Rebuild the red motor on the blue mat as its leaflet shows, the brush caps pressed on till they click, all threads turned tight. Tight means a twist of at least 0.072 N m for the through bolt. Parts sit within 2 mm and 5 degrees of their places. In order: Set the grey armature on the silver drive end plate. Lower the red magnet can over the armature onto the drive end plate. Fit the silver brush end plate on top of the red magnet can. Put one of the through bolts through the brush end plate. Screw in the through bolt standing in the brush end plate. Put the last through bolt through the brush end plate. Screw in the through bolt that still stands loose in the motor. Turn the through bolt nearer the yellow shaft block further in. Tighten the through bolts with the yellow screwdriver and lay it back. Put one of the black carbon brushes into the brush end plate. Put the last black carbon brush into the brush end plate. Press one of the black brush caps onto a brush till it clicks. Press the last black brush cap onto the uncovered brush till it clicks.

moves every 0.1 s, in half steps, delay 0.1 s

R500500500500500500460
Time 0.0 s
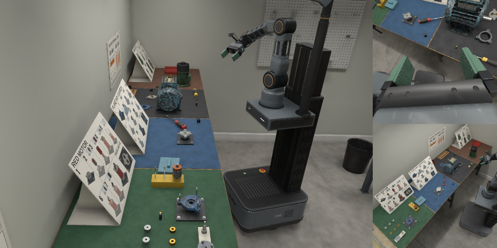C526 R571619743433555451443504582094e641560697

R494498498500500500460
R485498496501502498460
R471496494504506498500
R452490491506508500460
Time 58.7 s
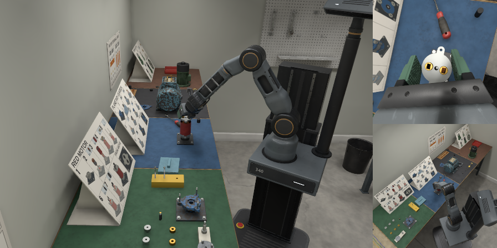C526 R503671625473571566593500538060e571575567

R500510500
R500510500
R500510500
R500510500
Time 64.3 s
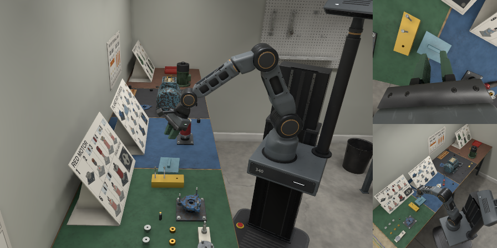C526 R484660542464593494435480573022e576569547

R491506455509466489500
R491510455509466487500
R491516458510466485500
R491520461510468485500
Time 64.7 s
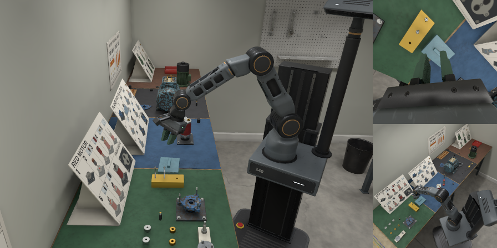C526 R482663532476597493416483552022e570573544

R493524462509468487500
R493530465509468484500
R495536469510470482500
R496538473509472484500
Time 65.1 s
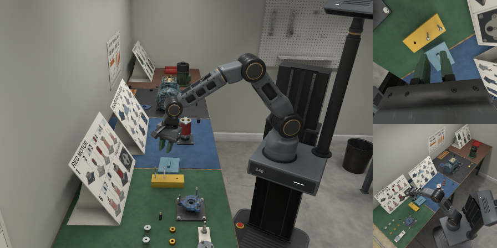C526 R481669525489599496406491532022e561580539

R498536480507474485500
R499530486506478487500
R498520490503486490500
R498512496502492494500
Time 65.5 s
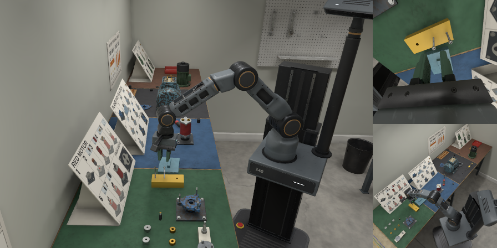C526 R480675522499600499401499516022e555586536

hold
hold
hold
R501508498
R503518500
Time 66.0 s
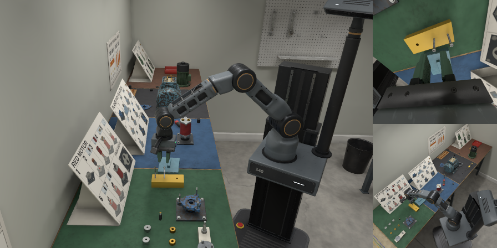C526 R480677522500600500401500514022e555587536

R503532500
R502540501
R502536501
R502524501
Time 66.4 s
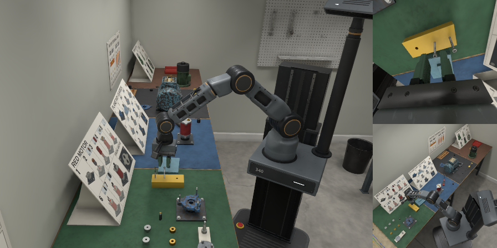C526 R481683522500600500401500514022e552589536

hold
R500502500
R500500500500500500478
hold
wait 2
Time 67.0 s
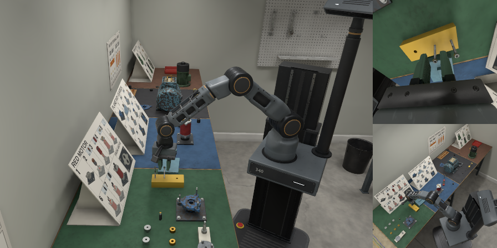C526 R481686522500600500401500514022e552590536

hold
hold
hold
hold
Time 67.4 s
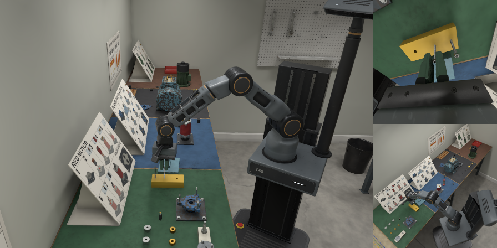C526 R481686522500600500401500514008e552590536

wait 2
R501488498
R503472500
R502450501
R500432506500498500500
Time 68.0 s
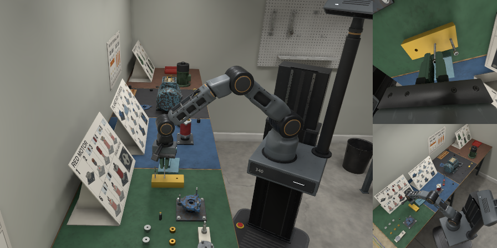C526 R481680522500600500401500514008e554587536

R507430529500490500500
R515442557500480500500
R521460581500472500500
R523472590500468500500
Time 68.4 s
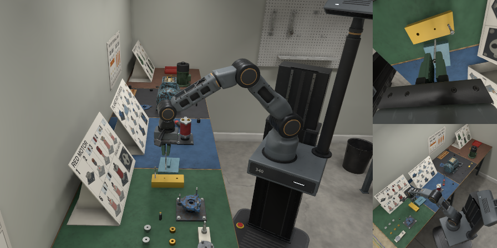C526 R483667531500600500400500503008e561580542

R525476594501468498500
R525476594501468498500
R525478594500466500500
R523478596502466501500
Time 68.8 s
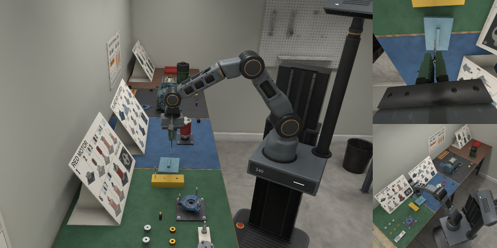C526 R489662552500600499402500478008e567575550

R523476596503468500500
R525476594501470498500
R525476594501470498500
R525478594501468498500
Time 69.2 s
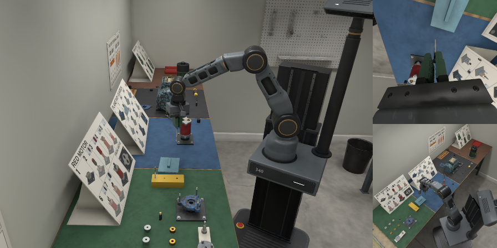C526 R495657573500600499411500455008e572572558

R523476593500468500500
R523476593500468500500
R523476596503468500500
R523480593503470500500
